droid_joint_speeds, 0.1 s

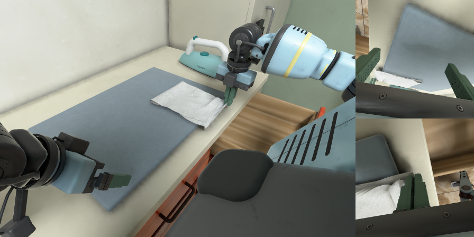R joints -36 81 72 100 -91 95 94, 367 -602 928, 4 2 -100, -100 4 -4, 2. L joints 108 6 -74 102 -107 74 -164, 435 -153 982, 13 -55 -83, 98 22 1, 110. Torso joints 387. Head -52 40. Camera 174 -67 1300, 47 -61 -64, -79 -61 0

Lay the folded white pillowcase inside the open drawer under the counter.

[0.01, -0.04, 0.00, 0.01, -0.01, 0.01, -0.04, 1.00, 0.00, 0.00, 0.00, 0.00, 0.00, 0.00, 0.00, 0.00, 0.000, 0.00, 0.00]
